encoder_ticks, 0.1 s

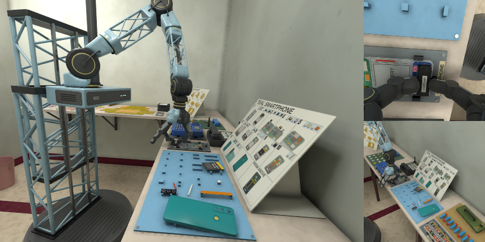R joints -48 47 -41 131 69 32 115, 512 96 15, -4 -1 -100, -97 -26 4, 15, tips 0 -20 158, 30 113 166, 0 17 161, -30 113 166. Torso joints 531. Camera 740 -684 314, -25 94 -22, 96 27 6
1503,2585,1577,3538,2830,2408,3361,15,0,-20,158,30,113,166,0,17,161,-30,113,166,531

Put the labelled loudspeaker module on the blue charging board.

1508,2589,1582,3536,2836,2407,3356,0,0,-18,157,30,113,166,0,15,159,-30,113,166,531
